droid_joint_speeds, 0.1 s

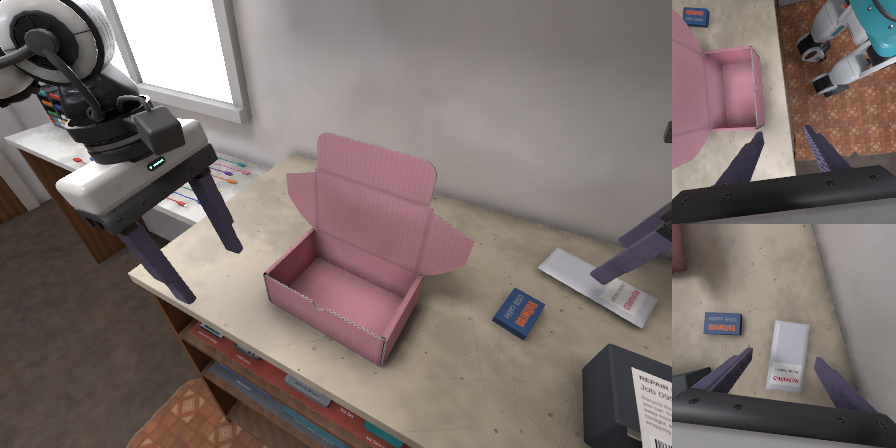R joints 98 45 -101 59 -73 77 -40, 619 -344 89, 16 19 -97, 79 -61 1, 114. L joints 111 65 -93 120 -71 90 -49, 381 238 169, 5 -17 -98, -96 25 -9, 75. Torso joints 293. Base. Camera 153 20 471, 74 18 -65, 23 -97 0

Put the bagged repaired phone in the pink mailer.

[-0.04, -0.18, -0.49, -0.36, 0.37, -0.35, -0.31, 0.11, 0.00, -0.01, 0.00, -0.02, 0.01, 0.01, -0.01, 0.42, -0.005, 0.000, 0.000, 0.00]
